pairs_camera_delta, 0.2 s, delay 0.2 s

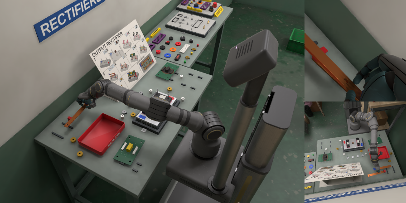R -349 28 1361, -13 69 71, -90 -38 20, 7, tips 15 25 90, 15 52 92, 5 38 53. Base. Camera 1032, 0 -71 -71

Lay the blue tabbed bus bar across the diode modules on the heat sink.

position x=+0 y=-1 z=-1 rotation rx=-0.1 ry=+0.0 rz=+0.0 grip=-7 thumb thumb_x=+0 thumb_y=+5 thumb_z=-2 index index_x=+1 index_y=-7 index_z=-3 middle middle_x=+0 middle_y=+0 middle_z=+0 | base forward=-2 left=+14 turn_left=+0.0
